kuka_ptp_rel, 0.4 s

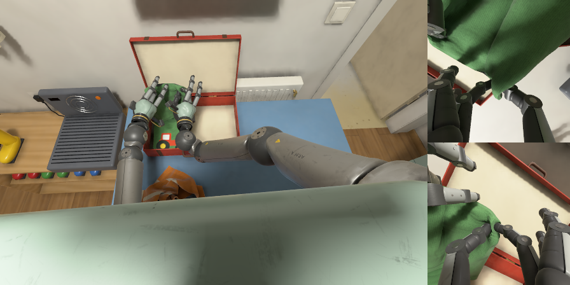R joints 46 -9 -125 42 66 -55 122, 668 80 210, 100 4 0, 3 -80 60, 2, tips 0 -22 144, 23 77 145, 0 -2 145, -23 78 145. L joints -2 -4 6 90 -11 -8 -57, 674 220 207, 98 -9 -18, -4 80 -59, 5, tips 0 9 145, 23 -77 145, 0 -14 147, -23 -78 145. Torso joints 850. Base. Head -5 64. Camera 117 -4 835, 44 -4 -90, -8 -100 0

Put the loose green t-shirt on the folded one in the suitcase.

R: PTP_REL {A1 0.11, A2 1.02, A3 0.84, A4 4.40, A5 1.19, A6 -1.93, A7 -2.98}
R: GRIP(0.0)
L: PTP_REL {A1 -1.84, A2 0.28, A3 0.11, A4 2.53, A5 -0.51, A6 -3.18, A7 0.98}
L: GRIP(0.0)
